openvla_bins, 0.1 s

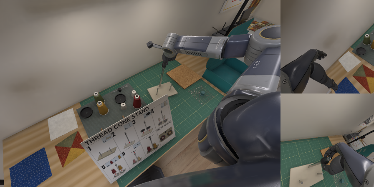R 154 -182 749, 0 59 81, 30 -77 56, 18, tips 14 29 124, 24 64 125, 6 60 124, -10 41 57, -22 41 52. L -509 84 389, 0 58 81, 39 75 -54, 96, tips 15 12 123, 21 -106 124, 4 -106 125, -13 -107 122, -28 -104 102. Base. Head -23 54. Camera 736, 0 -58 -81

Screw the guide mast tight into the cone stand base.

128 128 128 128 150 160 7 128 128 128 128 128 128 128 128 128 127 129 128 128 128 128 128 128 128 128 128 128 255 128 128 128 128 128 128 128 128 128 128 128 128 128 128 128 128 128 128 128 128
